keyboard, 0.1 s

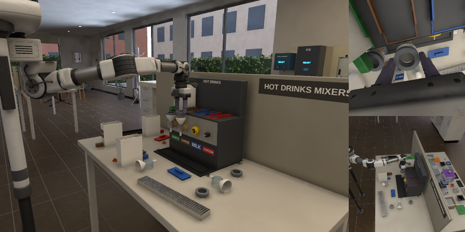R 35 238 1227, 0 100 0, 60 0 -80, 54. Base. Camera 1246, 0 21 98, 100 0 0

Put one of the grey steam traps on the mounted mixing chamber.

> f5 x10
